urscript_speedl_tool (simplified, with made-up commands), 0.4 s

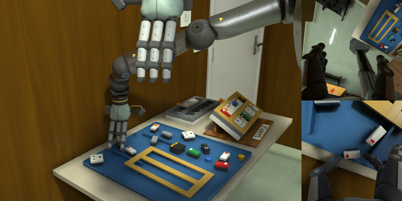R -124 553 1063, 0 100 0, -14 0 -99, 53, tips 0 -36 145, 23 99 132, 0 35 146, -23 102 129. L 22 142 583, 0 100 0, 28 0 96, 126, tips 0 76 145, 23 -74 147, 0 -74 147, -23 -74 147. Base. Camera 598, -1 35 94, 100 2 0

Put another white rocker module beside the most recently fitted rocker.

right: speedl(in_tool([0.000, -0.002, 0.023, 0.00, 0.00, 0.00]), a=5)
right: rq_move(146)
right: set_thumb([0.000, 0.000, 0.000])
right: set_index([0.000, 0.000, 0.000])
right: set_middle([0.000, 0.000, 0.000])
right: set_ring([0.000, 0.000, 0.000])
left: speedl(in_tool([0.000, 0.000, 0.000, 0.00, 0.00, 0.00]), a=5)
left: rq_move(0)
left: set_thumb([0.000, 0.000, 0.000])
left: set_index([0.000, 0.000, 0.000])
left: set_middle([0.000, 0.000, 0.000])
left: set_ring([0.000, 0.000, 0.000])
set_base([0.000, 0.000, 0.000])
